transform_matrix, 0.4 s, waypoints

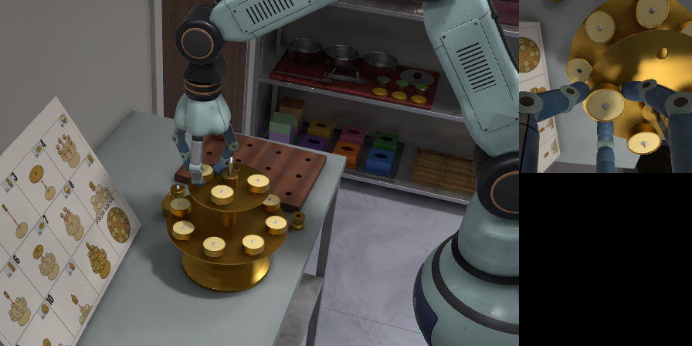R 473 -73 199, -1 0 -100, -80 60 0, 37, tips 0 -26 147, 23 13 147, -23 13 147. Base. Camera 394 942 901, -2 -82 -57, -100 -2 6
matrix: -0.595 -0.803 -0.007 0.473 -0.803 0.595 -0.002 -0.073 0.006 0.005 -1.000 0.199; gripper: 0.037; thumb: 0.000 -0.026 0.147; index: 0.023 0.013 0.147; middle: -0.023 0.013 0.147
base: 0.000 0.000 0.000

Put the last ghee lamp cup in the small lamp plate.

matrix: -0.616 -0.788 -0.007 0.472 -0.788 0.616 -0.002 -0.078 0.006 0.004 -1.000 0.229; gripper: 0.055; thumb: 0.000 -0.035 0.147; index: 0.031 0.017 0.147; middle: -0.031 0.018 0.147
